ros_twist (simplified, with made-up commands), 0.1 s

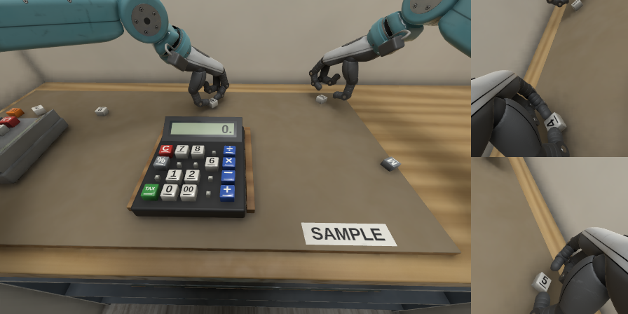R 730 -126 896, -1 0 -100, 70 72 -1, 21, tips 16 22 107, 17 72 108, 7 44 74. L 659 156 881, 0 0 -100, -82 57 0, 7, tips 18 -30 107, 18 -61 108, 7 -43 70. Base. Head 11 47. Camera 258 16 1131, 67 13 -73, 19 -98 0

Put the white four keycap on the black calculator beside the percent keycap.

right_twist: {linear: {x: 0.009, y: 0.009, z: -0.011}, angular: {x: 0.01, y: 0.04, z: -0.03}}
right_gripper: {position: 0.021}
right_thumb: {thumb_x: 0.000, thumb_y: 0.000, thumb_z: 0.000}
right_index: {index_x: 0.000, index_y: 0.000, index_z: 0.000}
right_middle: {middle_x: 0.000, middle_y: 0.000, middle_z: 0.000}
left_twist: {linear: {x: -0.201, y: -0.008, z: 0.162}, angular: {x: 0.04, y: 0.00, z: -0.69}}
left_gripper: {position: 0.000}
left_thumb: {thumb_x: -0.006, thumb_y: -0.011, thumb_z: 0.002}
left_index: {index_x: 0.000, index_y: 0.000, index_z: 0.000}
left_middle: {middle_x: 0.000, middle_y: 0.000, middle_z: -0.016}
cmd_vel: {linear: {x: 0.000, y: 0.000}, angular: {z: 0.00}}
head: {pan: 0.00, tilt: 0.00}
